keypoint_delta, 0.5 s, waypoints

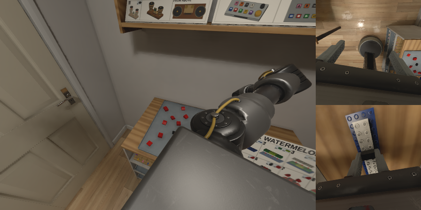R 521 641 512, 0 100 0, 31 0 95, 30. L -543 208 76, 0 100 0, 58 0 81, 110. Base. Head -54 41. Camera 691, 0 66 75, 100 0 0

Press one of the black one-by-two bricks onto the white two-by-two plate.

R500487501495500484505500515 L499500499500500500500501500 B500500500 E501500
